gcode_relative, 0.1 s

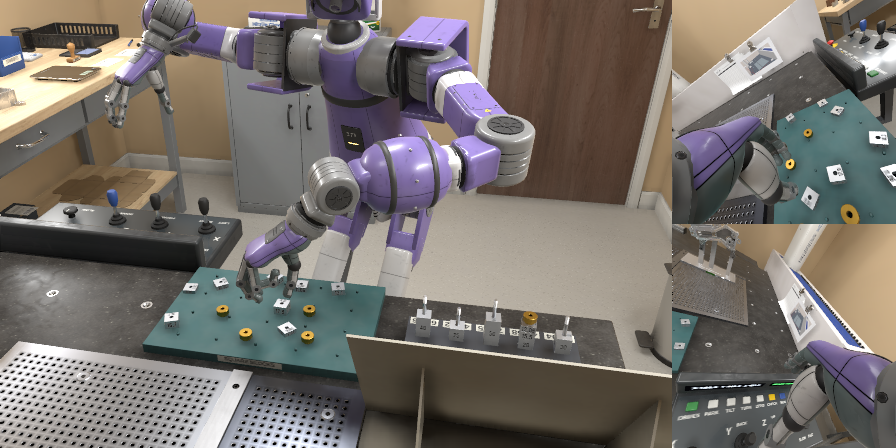R 350 -332 272, 0 0 -100, 95 -30 0, 96, tips 15 -12 123, 21 106 124, 4 106 125, -13 107 122. L 553 124 103, -1 0 -100, -57 82 1, 32, tips 15 -23 124, 24 -70 125, 6 -70 125, -10 -40 66. Camera 1225 640 695, -76 -44 -48, -50 87 -1

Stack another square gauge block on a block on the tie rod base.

T1 G91 G1 X0.1 Y0.0 Z0.0
T2 G91 G1 X8.6 Y-21.3 Z-4.4 A0.2 B0.0 C0.7 S32.3
